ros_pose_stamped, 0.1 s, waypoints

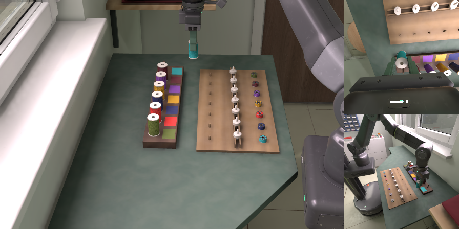R 510 -485 125, 0 0 -100, -11 99 0, 31. Camera 309 893 813, 16 -81 -57, -98 -18 -2
pose: {position: {x: 0.5097, y: -0.4847, z: 0.1246}, orientation: {x: 0.055, y: -0.998, z: -0.001, w: 0.001}}
gripper: {position: 0.0312}

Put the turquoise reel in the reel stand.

pose: {position: {x: 0.5607, y: -0.4793, z: 0.1324}, orientation: {x: 0.055, y: -0.998, z: -0.001, w: -0.001}}
gripper: {position: 0.0272}
